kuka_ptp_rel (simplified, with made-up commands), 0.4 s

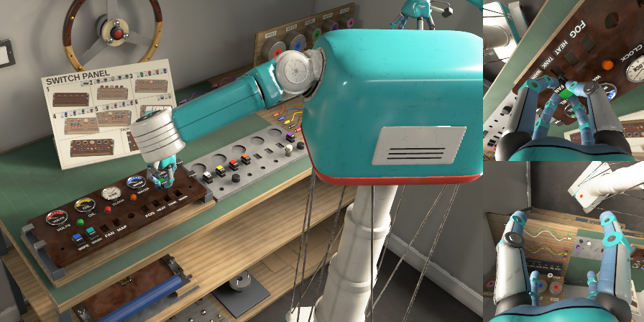R joints 79 47 -46 112 99 -112 -8, 387 -160 472, 0 0 -100, 0 100 0, 126, tips 0 -73 123, 72 0 123, 0 72 123, -72 0 123. L joints -42 68 9 110 66 -65 -52, 158 572 128, 0 -2 -100, -57 82 -1, 13, tips 0 13 123, 19 0 123, 0 -13 123, -17 0 123. Torso joints 681. Base. Camera -996 509 1111, 78 -11 -62, -9 -99 6

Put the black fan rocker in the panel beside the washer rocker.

R: PTP_REL {A1 0.01, A2 -0.02, A3 -0.02, A4 -0.05, A5 -0.02, A6 0.00, A7 -0.03}
L: PTP_REL {A1 -8.63, A2 -0.98, A3 7.06, A4 -11.95, A5 9.22, A6 5.39, A7 -18.86}
L: GRIP(0.4)
L: SET_middle({middle_x 1.0, middle_y -0.5, middle_z 0.5})
L: SET_ring({ring_x 0.0, ring_y 1.0, ring_z 0.0})
